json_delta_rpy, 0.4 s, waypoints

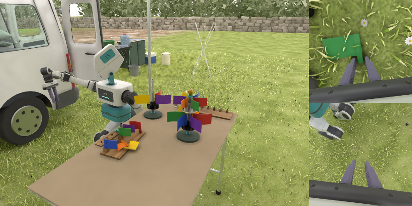R 479 -246 838, -6 19 -98, 95 32 0, 31. L 51 366 21, 0 0 -100, 70 71 0, 31. Base. Camera 1300 1514 1527, -71 -59 -38, -63 77 -1

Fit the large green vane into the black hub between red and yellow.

{"left": {"position": {"x": 0.5, "y": 0.4, "z": -4.9}}, "base": {"forward": -0.2, "left": 0.1, "turn_left": 0.0}}
